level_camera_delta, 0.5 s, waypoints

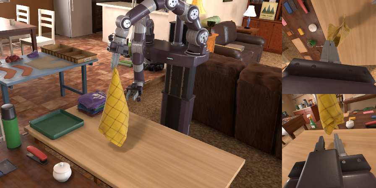R -32 687 1493, -23 9 -97, -97 8 24, 30. L -120 432 1307, -21 97 -13, 90 24 36, 2. Base. Camera 1711, 2 40 91, 100 -5 0

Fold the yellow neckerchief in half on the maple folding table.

R500500500 L500500500500500500498
